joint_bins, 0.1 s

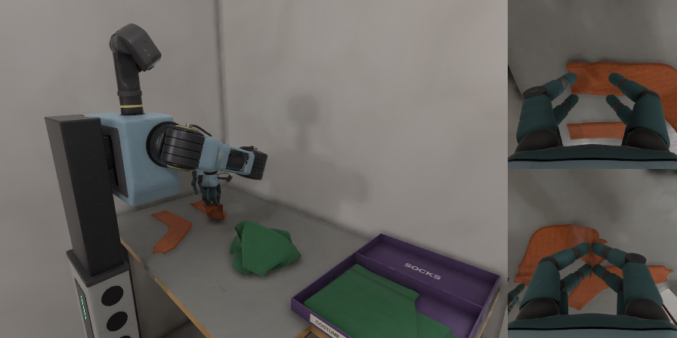R joints 69 -1 -89 84 -111 89 49, 378 101 102, 0 0 -100, -80 -60 0, 0, tips 19 -9 128, 19 7 128, -19 8 128, -19 -8 129. L joints 26 42 -25 94 48 -100 112, 475 321 68, 0 0 -100, 0 -100 0, 43, tips 19 30 131, 19 -29 131, -19 -30 131, -19 30 131. Torso joints 744. Base. Camera -284 -859 574, 66 70 -27, 72 -69 -3

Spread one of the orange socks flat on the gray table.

128 128 128 128 128 128 128 0 128 128 128 128 128 128 128 128 128 128 128 128 126 128 128 128 127 130 128 113 128 128 128 128 128 128 128 128 128 128 128 128 128 128 128 128
